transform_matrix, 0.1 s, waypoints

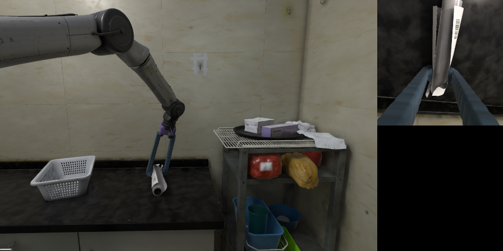R 425 -878 36, 39 -2 -92, 54 81 21, 48. Camera -461 -223 489, 69 -71 -17, -72 -69 -1
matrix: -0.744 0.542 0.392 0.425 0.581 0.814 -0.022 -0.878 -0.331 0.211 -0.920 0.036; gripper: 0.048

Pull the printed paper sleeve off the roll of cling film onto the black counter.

matrix: -0.743 0.542 0.392 0.425 0.582 0.813 -0.021 -0.878 -0.330 0.213 -0.920 0.037; gripper: 0.044
